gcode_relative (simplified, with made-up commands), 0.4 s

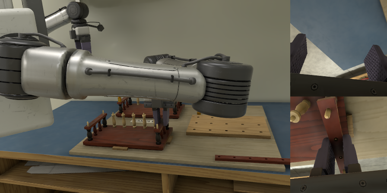R 412 -99 82, -1 0 -100, 71 -70 0, 17. L 321 404 292, 0 0 -100, 0 -100 0, 94. Base. Camera 24 -777 379, 43 86 -26, 88 -46 -8

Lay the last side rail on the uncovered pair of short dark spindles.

T1 G91 G1 X0.0 Y0.0 Z0.0 A0.0 B0.0 C0.0 S31.8
